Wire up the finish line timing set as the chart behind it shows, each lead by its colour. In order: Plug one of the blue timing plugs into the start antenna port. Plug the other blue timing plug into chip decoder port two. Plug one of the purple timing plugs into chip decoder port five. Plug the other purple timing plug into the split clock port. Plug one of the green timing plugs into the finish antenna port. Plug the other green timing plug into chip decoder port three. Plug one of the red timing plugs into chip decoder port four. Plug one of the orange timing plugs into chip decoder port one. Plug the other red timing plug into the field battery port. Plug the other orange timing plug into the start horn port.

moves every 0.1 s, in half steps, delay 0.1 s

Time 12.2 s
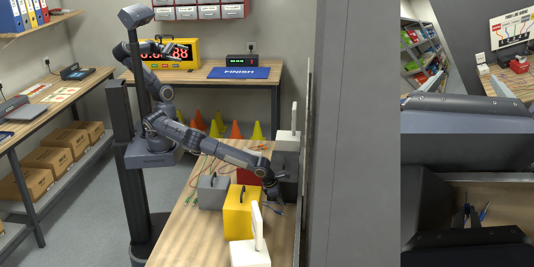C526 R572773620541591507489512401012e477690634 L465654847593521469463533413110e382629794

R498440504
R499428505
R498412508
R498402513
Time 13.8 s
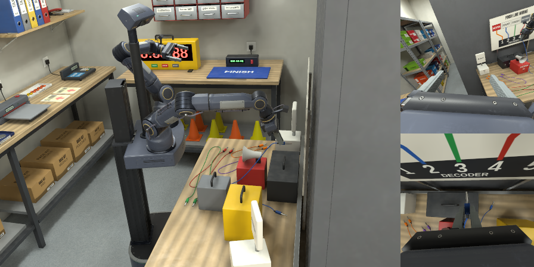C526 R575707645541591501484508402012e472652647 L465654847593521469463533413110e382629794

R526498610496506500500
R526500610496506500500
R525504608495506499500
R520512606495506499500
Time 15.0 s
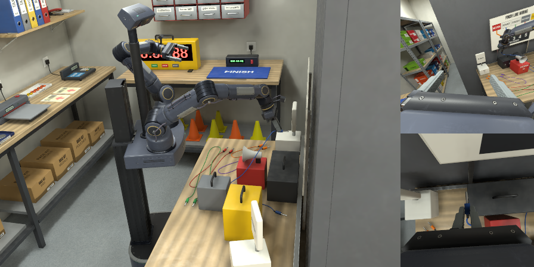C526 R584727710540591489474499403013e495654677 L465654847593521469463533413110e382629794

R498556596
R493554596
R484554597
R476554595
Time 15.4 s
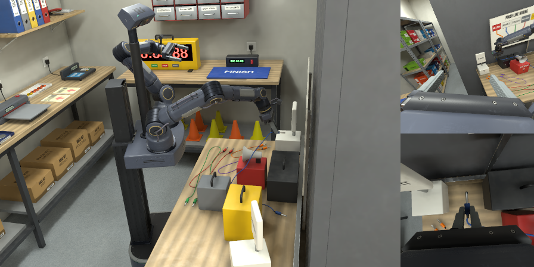C526 R583739730540591489474500403013e502660690 L465654847593521469463533413110e382629794

R466554593
R460550590
R455550591
R455550591
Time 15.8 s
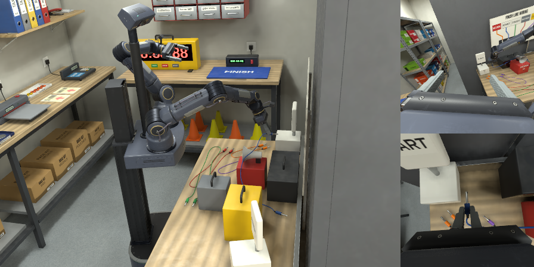C526 R576750750540591489474500403013e505664703 L465654847593521469463533413110e382629794

R456548588
R462546582
R475544568
R488542551
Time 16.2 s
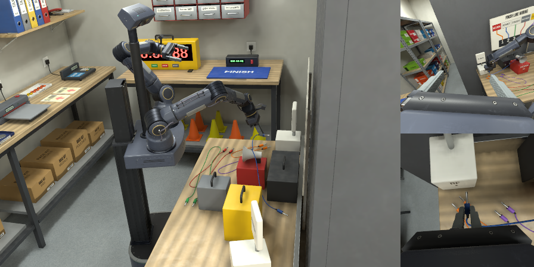C526 R568761767540591489474499403013e506670716 L465654848593521469463533413110e382629794

R510540529
R526540513
R534534499
R532528495
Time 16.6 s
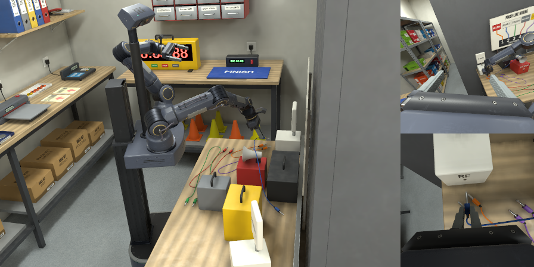C526 R573769771540591489474499403013e508679722 L465654848593521469463533413110e382629794

R519514496
R506504499
hold
hold
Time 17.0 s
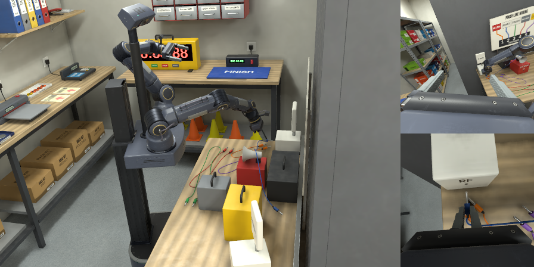C526 R575772771540591489474500403013e509682722 L465654848593521469463533413110e382629794

hold
hold
R498498497
hold
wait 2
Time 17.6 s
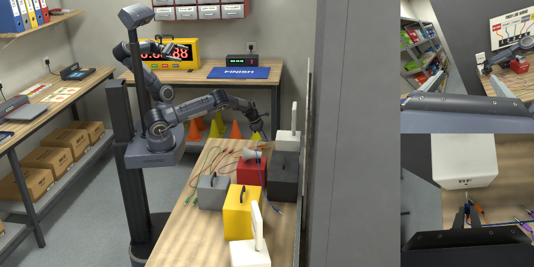C526 R575772770540591489474500403013e509682722 L465654848593521469463533413110e382629794

R505496497
R512494493501500502500
R515496494
R515496494501500502500
R513498495
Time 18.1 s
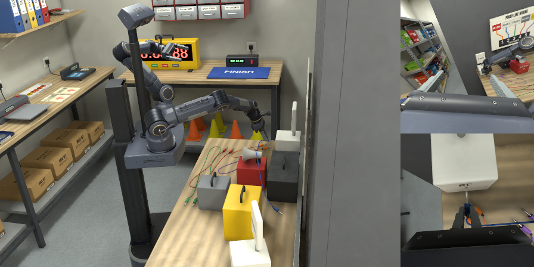C526 R578771770539591489474500403013e509684722 L465654848593521469463533413110e382629794

R512498493
R513498495
R515498494
R519498493
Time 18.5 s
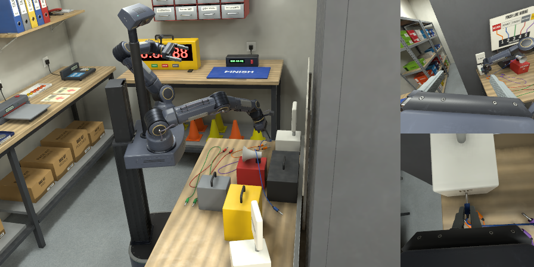C526 R581771769539592489474500403013e509687722 L465654848593521469463533413110e382629794

R521498492
R526498492
R529500490
R526500492
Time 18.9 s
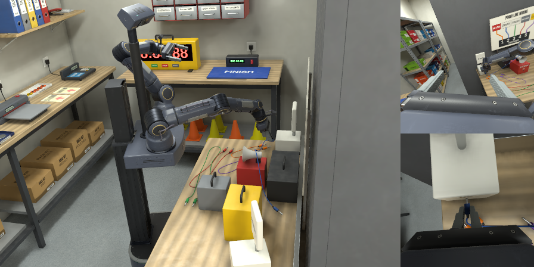C526 R584771768537592489474499403013e509690724 L464654848593521469463533413110e381629794

R530498492
hold
R522500494
hold
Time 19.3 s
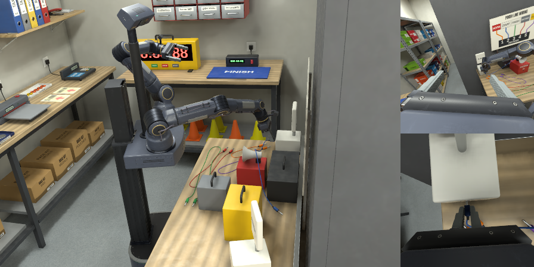C526 R586771767536593489474499403013e509692724 L464654848593521469463533413110e381629794

hold
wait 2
R505498497
R496496500
R494496501
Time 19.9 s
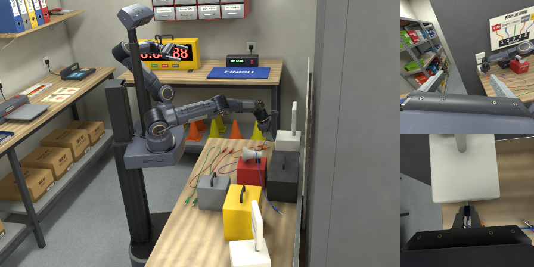C526 R586771767538592489474499403013e509690723 L465654848593521469463533413110e382629794

R496496500
R503496498
R511496496
R522496494
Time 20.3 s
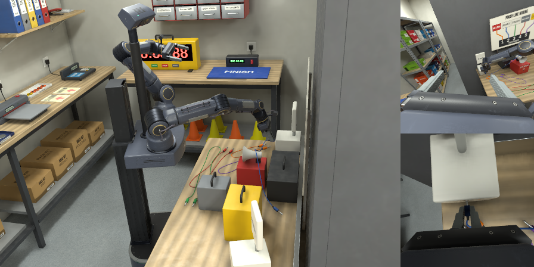C526 R586771767538592489474499403013e509690724 L465654848593521468463533413110e382629794

R528496493
R527496491
hold
R513496495501500495500
